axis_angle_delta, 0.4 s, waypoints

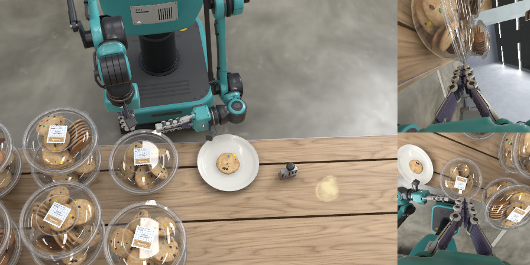R 710 -116 302, 0 0 -100, 0 -100 0, 0. L 613 -31 80, 10 -99 0, 0 0 100, 0. Camera 1351 -24 1435, -46 7 -89, 15 99 0

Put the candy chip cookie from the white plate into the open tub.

right position: 0.3 4.3 -0.6; rotation: 0.09 -0.29 0.95 5.7; gripper: 8.1
left position: 0.6 -0.3 4.2; rotation: -0.50 -0.86 0.00 5.4
